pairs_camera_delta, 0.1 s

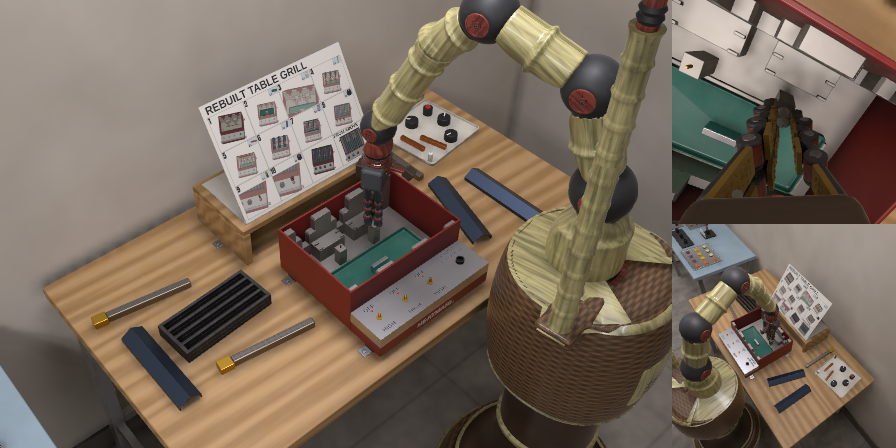R 95 -21 2007, 0 70 71, 33 -67 66, 11. Base. Camera 1503, 0 -71 -70

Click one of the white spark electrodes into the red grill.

position x=+0 y=+2 z=+1 rotation rx=-0.1 ry=+0.1 rz=-0.1 grip=-4 | base forward=+0 left=+0 turn_left=+0.0
